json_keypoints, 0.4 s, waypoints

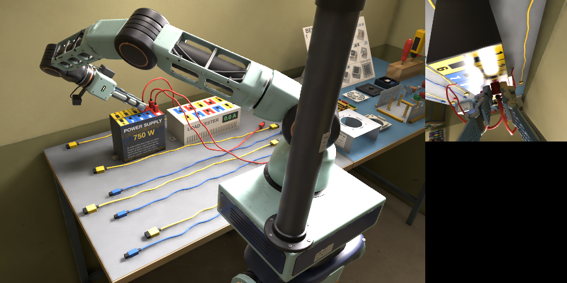R 599 120 167, 0 -76 -65, 100 0 0, 18. Base. Camera -370 523 717, 67 -49 -55, -56 -82 4
{"arm": {"points": [599.0, 211.6, 244.8, 579.9, 120.2, 167.1, 618.0, 120.1, 167.2]}, "base": [0.0, 0.0, 0.000]}

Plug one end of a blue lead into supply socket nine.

{"arm": {"points": [598.0, 225.6, 255.6, 572.9, 134.0, 178.0, 623.3, 133.9, 178.1]}, "base": [-0.2, 0.0, 0.000]}
